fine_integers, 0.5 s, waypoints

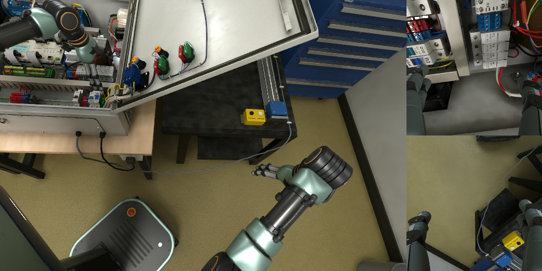R 544 -237 914, 0 0 -100, 0 100 0, 126, tips 0 -75 146, 12 74 147, -12 74 147. L 441 494 854, 17 -13 -98, 82 57 7, 126, tips 0 75 145, 12 -74 147, -12 -74 147. Camera 241 -80 1535, 38 17 -91, 68 -72 15
54422,-23694,91409,8,-31397,41,12610,0,-7488,14559,1152,7362,14675,-1152,7362,14675,44104,49365,85384,13592,25971,-483,12610,0,7514,14544,1151,-7408,14653,-1151,-7408,14653

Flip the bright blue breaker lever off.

54428,-23688,91381,4,-31401,42,12610,0,-7487,14559,1151,7361,14675,-1152,7361,14675,43208,48530,83107,13575,26006,-416,12610,0,7514,14544,1151,-7408,14653,-1152,-7408,14653
